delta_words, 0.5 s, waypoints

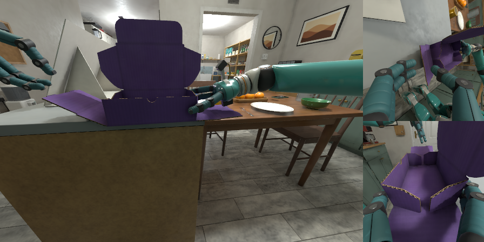R 20 87 352, -95 28 -12, -13 0 99, 126, tips 0 -75 144, 12 82 143, -12 79 145. L -331 12 308, 63 70 32, 77 -63 -13, 29, tips 0 24 145, 12 -23 147, -12 -23 146. Base. Camera 252, 0 38 92, 100 0 0

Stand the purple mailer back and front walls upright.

R down 1 tipaway 0 close 3t500504501i500498501m500496502 L left 15 down 43 near 2 tipaway 0 close 1t500499500i500501500m500501500 B500500500
